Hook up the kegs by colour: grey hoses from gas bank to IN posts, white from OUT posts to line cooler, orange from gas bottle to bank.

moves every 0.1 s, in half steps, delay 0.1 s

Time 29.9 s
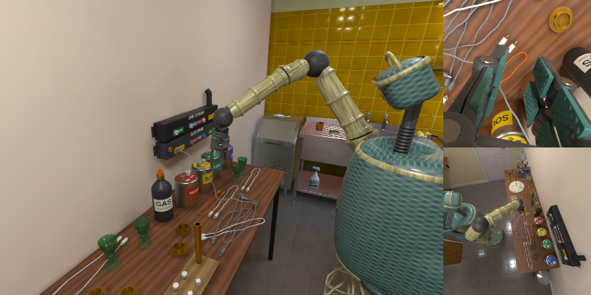C521 R499617504486599504401486495030e608504533

R569536590513452518500e585502575
R569536590516452517500e585506571
R569536590518454518500e586508565
R567536589520454517500e583508557
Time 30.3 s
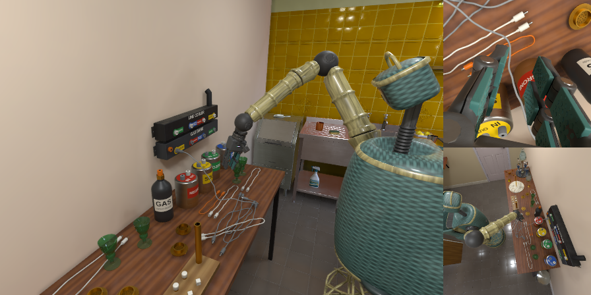C521 R513625524470595505413474458030e627505551

R566540586522456518500e577508547
R564544580523458516500e567504532
R555542562520466513500e542496510
R541538546517474511500e513482480
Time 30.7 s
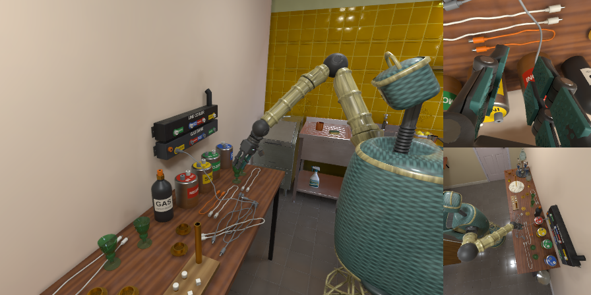C521 R528634543454589506437472428030e644507562

R535538536518476509500e510496498
R534542531518478509500e530536551
R533550528516478508500e545574595
R530556525518478509500e549596611
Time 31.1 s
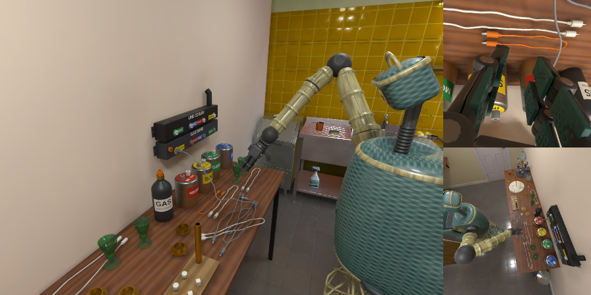C521 R536643551446584507454478414030e649508566

R527558518519478512500e549604606
R526572507521474511500e544624606
R527588500523472512500e537640602
R526598502523476512500e526642590
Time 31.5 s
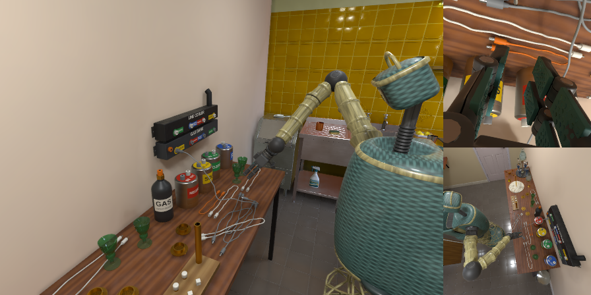C521 R542657555438578508472487405030e659531589

R521596502518480509500e514628568
R514582498512486506500e510610550
R506560497e512592538
R503536499504498502500e509562525
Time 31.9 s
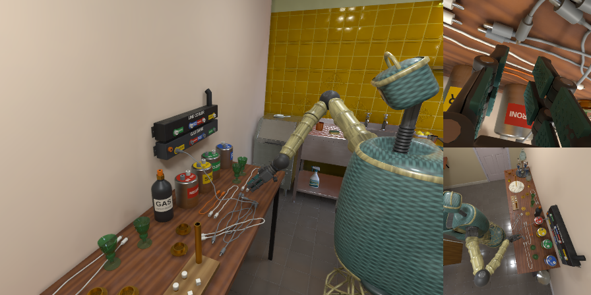C521 R547677556432573508487499401030e662559605

R500514500
hold
hold
hold
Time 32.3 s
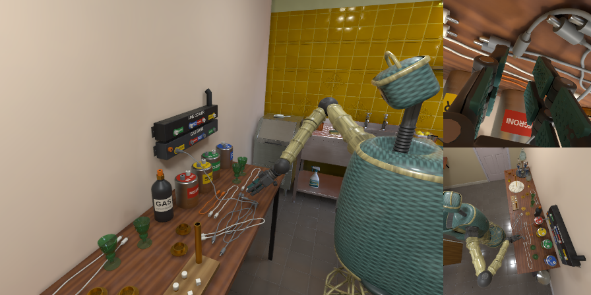C521 R547682556431572509488500401030e663567608

hold
hold
hold
R499498497
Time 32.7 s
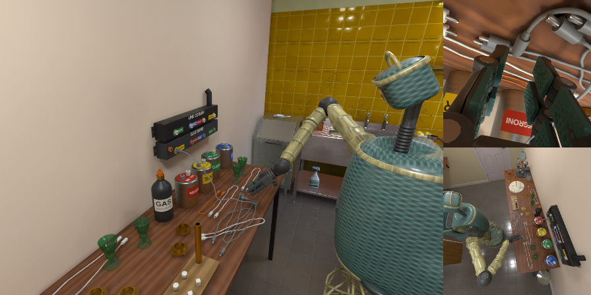C521 R547682556431572508488500401030e663567608

hold
hold
R498502499499500502500
R493508496501502507500e510542512
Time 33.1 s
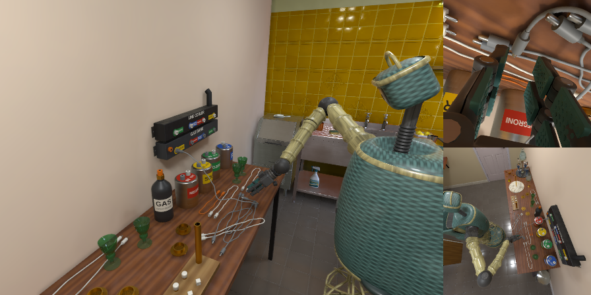C521 R547682556431572508488500401030e663566608

R488512496503506513500e516570522
R489512494501506512500e518574521
R492508494e521564516
R495506493500500504500e521556511
